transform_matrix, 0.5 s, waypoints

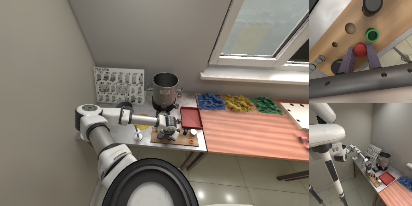R 566 -128 31, 11 -9 -99, -64 -77 0, 27. Base. Camera 248 -6 746, 67 -5 -74, -8 -100 0
matrix: 0.759 -0.643 0.105 0.566 -0.636 -0.766 -0.088 -0.128 0.137 0.000 -0.991 0.031; gripper: 0.027
base: 0.000 0.000 0.000

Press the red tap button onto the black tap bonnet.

matrix: 0.783 -0.612 0.109 0.584 -0.606 -0.791 -0.084 -0.121 0.138 0.000 -0.990 0.081; gripper: 0.000
